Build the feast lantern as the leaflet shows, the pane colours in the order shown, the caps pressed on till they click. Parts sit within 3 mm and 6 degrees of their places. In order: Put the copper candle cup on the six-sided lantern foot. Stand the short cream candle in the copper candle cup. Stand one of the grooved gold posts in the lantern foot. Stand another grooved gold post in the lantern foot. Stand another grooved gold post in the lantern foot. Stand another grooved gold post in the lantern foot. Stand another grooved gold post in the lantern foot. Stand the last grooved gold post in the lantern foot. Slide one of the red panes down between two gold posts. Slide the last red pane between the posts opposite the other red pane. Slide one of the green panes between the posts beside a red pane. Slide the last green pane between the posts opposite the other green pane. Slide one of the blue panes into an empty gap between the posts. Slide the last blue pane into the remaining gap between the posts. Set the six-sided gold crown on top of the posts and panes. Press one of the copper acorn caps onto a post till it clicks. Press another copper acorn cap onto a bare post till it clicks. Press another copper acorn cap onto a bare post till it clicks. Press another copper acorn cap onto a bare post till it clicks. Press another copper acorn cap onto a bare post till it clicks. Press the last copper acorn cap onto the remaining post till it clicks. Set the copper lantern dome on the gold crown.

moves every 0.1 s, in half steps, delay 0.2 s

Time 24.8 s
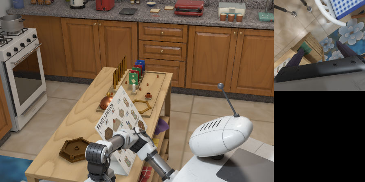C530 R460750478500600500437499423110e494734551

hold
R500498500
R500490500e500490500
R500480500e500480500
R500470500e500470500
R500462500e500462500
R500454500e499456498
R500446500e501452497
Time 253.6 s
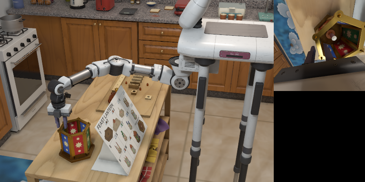C530 R397758613499600500599501484028e466700672

R514436533500500500503
R526452563500502500500
R535478591
R539500605
R540512604499502498500
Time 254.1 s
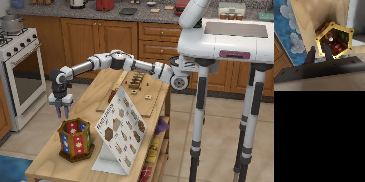C530 R400746620499600500599501484028e469693680

R540520603
R540524603e541504596
R540526603e546508591
R540528603499502498500
R539526601
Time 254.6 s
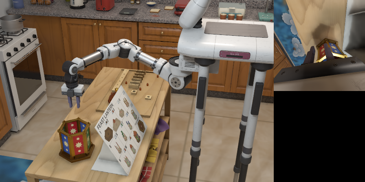C530 R411748648499600500598501483031e479690709

R539526601
R539526601502502499500
R537526602
R537526602500502500500
R539526601
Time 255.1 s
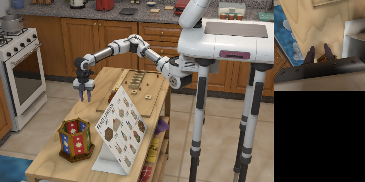C530 R421756676499600500598501481031e494691730

R539526601
R536526600499502498500e564516545
R536526600e565520543
R539526601500502500500e565520538
R539526601
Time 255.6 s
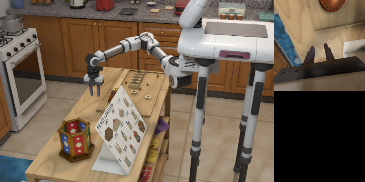C530 R431763703499600500598501480031e512694744

R537526602
R537528601502502499500
R536530600
R536534598500502500500
R535540596
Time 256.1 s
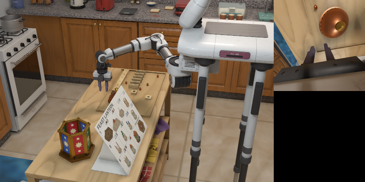C530 R442770731500600500598500479031e529699753

R531548587
R528554573
R517548547
R509538522
R502520506
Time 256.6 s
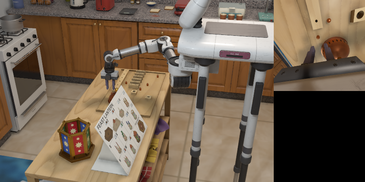C530 R451782755500600500598500478031e540706757

hold
hold
hold
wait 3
R496510502500502500500
R494520502
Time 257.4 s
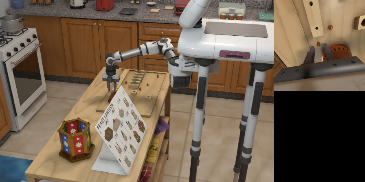C530 R452787758500600500598500478031e541708757

R494522500
R497518499
R500510500
R500504500
hold
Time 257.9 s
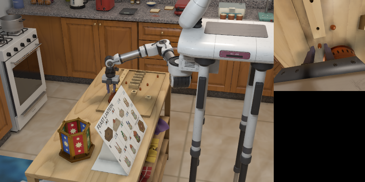C530 R451791758500600500597500477031e539711757

R500500500498500501469
hold
R501500502500500500500
R500500500
hold
hold
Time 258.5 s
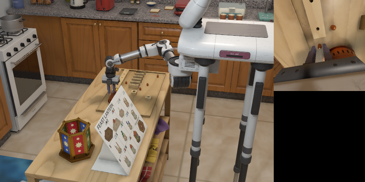C530 R451792758500600500597500477017e539711757

hold
hold
R500486500
R500468494
R495448476500498500500
R490436454500494500500
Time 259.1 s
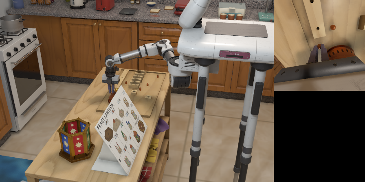C530 R451790758500600500597500477011e539710757

R484438433500490500500
R481446417499488498500e477472490
R477456408499488498500e468480489
R475462402500488500500
R475468402500488500500
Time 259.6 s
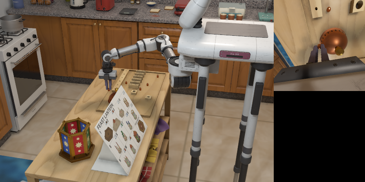C530 R447774742500600500599500484011e537702755

R477470401500488500500
R476472400500488500500
R476474400500486500500
R474474400500486500500
R476472400498488501500
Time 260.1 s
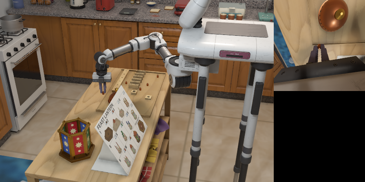C530 R440766715500600501600500496011e525696751

R476472400498488501500
R474474400500486500500
R474474400500486500500e437494457
R476474400500488500500e438496454
R475474402500488500500
